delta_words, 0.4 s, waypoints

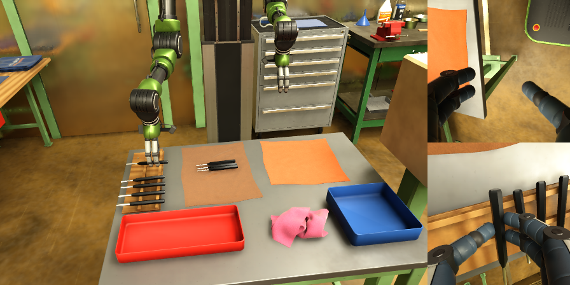R -233 650 902, 0 96 -29, 0 -29 -96, 8, tips 0 -12 145, 12 13 146, -12 13 146. L 266 542 1250, 0 95 -32, 3 32 95, 55, tips 0 37 146, 12 -36 147, -12 -36 147. Base. Camera 1560, -2 54 84, 100 4 0

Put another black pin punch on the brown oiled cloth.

R right 168 up 1 away 29 ccw 7 close 8t500514493i500487494m500487495 L right 1 open 1t500500500i500500500m500500500
